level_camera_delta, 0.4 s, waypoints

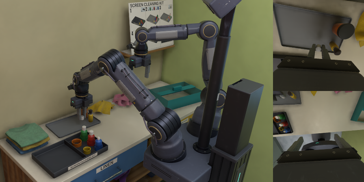R 51 562 1393, 0 100 0, 69 0 72, 110. L -239 797 1376, -1 100 0, 68 0 73, 21. Base. Camera 854, 3 41 91, 100 -7 0

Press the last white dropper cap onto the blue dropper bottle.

R500500500500500500500 L531447438500500500480 B500500500
